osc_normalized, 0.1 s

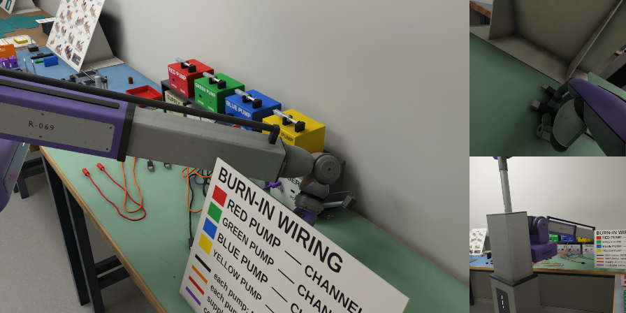R 718 -172 795, 11 -22 -97, -90 -43 0, 0, tips 18 35 103, 19 60 103, 7 32 75, -8 28 68, -16 30 59. Base. Camera 443 -879 1530, 16 84 -51, 98 -19 -1

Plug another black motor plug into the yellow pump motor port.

[-0.001, 0.003, 0.009, 0.000, 0.000, 0.000, 1.00, 0.006, 0.017, -0.009, 0.006, -0.012, -0.006, 0.000, 0.000, 0.000, 0.000, 0.000, 0.000, 0.000, 0.000, 0.000, 0.000, 0.000, 0.000]
